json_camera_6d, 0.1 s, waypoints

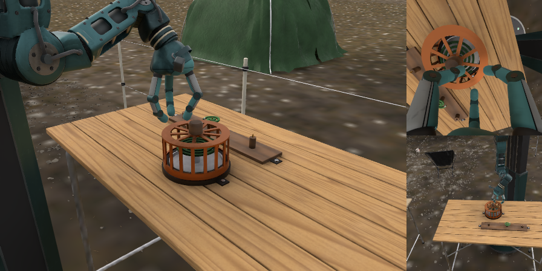R -67 -50 775, 3 95 30, -96 -6 26, 52, tips 0 -29 153, 25 14 152, -38 22 154. Base. Camera 411, 0 -91 -41
{"arm": {"position": [-0.067, -0.050, 0.775], "rotation": [-0.263, 0.299, -0.917, -0.964, -0.056, 0.259], "gripper": 0.052, "thumb": [0.000, -0.029, 0.153], "index": [0.025, 0.014, 0.152], "middle": [-0.038, 0.022, 0.154]}, "base": [0.000, 0.000, 0.000]}

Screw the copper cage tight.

{"arm": {"position": [-0.038, -0.051, 0.771], "rotation": [0.045, 0.383, -0.922, -0.999, 0.033, -0.035], "gripper": 0.043, "thumb": [0.000, -0.029, 0.153], "index": [0.026, 0.015, 0.152], "middle": [-0.026, 0.015, 0.152]}, "base": [0.000, 0.000, 0.000]}
